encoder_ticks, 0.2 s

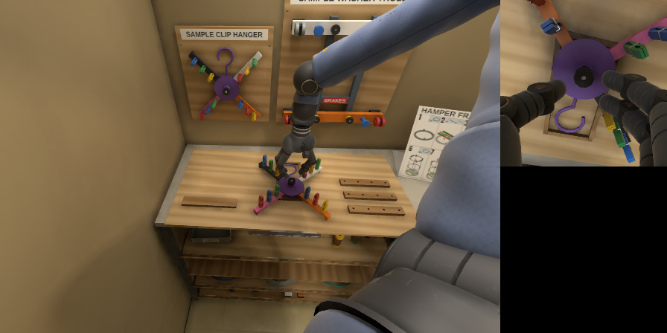R joints -34 124 8 120 -50 9 73, 593 -542 940, 1 0 -100, 45 89 0, 39, tips 0 -31 177, 15 30 178, -15 30 178. Torso joints 721. Base. Head -32 41. Camera 138 -66 1543, 63 -39 -67, -53 -85 -1
1659,3461,2142,3414,1478,2147,2883,39,0,-31,177,15,30,178,-15,30,178,721,0,0,2048,1681,2517

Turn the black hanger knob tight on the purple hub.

1649,3459,2143,3412,1483,2140,2883,38,0,-31,177,15,29,178,-15,30,178,720,0,0,2048,1681,2517
